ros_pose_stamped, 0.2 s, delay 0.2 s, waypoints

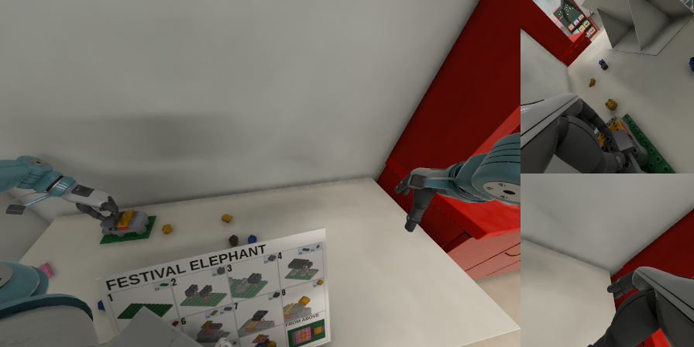R 526 -178 259, 0 0 -100, 100 0 0, 96, tips 15 -12 123, 21 106 124, 4 106 125. L 266 635 96, 0 0 -100, -50 86 0, 15, tips 15 -26 124, 15 -67 125, 7 -45 63. Base. Camera 149 34 585, 70 30 -65, 40 -92 0
right_pose: {position: {x: 0.5263, y: -0.1776, z: 0.2593}, orientation: {x: -0.707, y: -0.707, z: 0.000, w: 0.000}}
right_gripper: {position: 0.0960}
right_thumb: {thumb_x: 0.0150, thumb_y: -0.0120, thumb_z: 0.1231}
right_index: {index_x: 0.0212, index_y: 0.1056, index_z: 0.1242}
right_middle: {middle_x: 0.0040, middle_y: 0.1063, middle_z: 0.1253}
left_pose: {position: {x: 0.2665, y: 0.6348, z: 0.0960}, orientation: {x: 0.261, y: -0.965, z: 0.001, w: 0.002}}
left_gripper: {position: 0.0146}
left_thumb: {thumb_x: 0.0151, thumb_y: -0.0262, thumb_z: 0.1240}
left_index: {index_x: 0.0150, index_y: -0.0670, index_z: 0.1249}
left_middle: {middle_x: 0.0068, middle_y: -0.0445, middle_z: 0.0631}
base: {forward: 0.0000, left: 0.0000, turn_left: 0.000}

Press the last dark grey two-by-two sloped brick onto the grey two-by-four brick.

right_pose: {position: {x: 0.5254, y: -0.1779, z: 0.2599}, orientation: {x: -0.707, y: -0.707, z: 0.000, w: 0.000}}
left_pose: {position: {x: 0.2689, y: 0.6336, z: 0.0912}, orientation: {x: 0.265, y: -0.964, z: 0.000, w: -0.001}}
left_gripper: {position: 0.0006}
left_thumb: {thumb_x: 0.0160, thumb_y: -0.0422, thumb_z: 0.1192}
left_index: {index_x: 0.0176, index_y: -0.0500, index_z: 0.1199}
left_middle: {middle_x: 0.0068, middle_y: -0.0446, middle_z: 0.0631}
base: {forward: 0.0000, left: 0.0001, turn_left: 0.000}
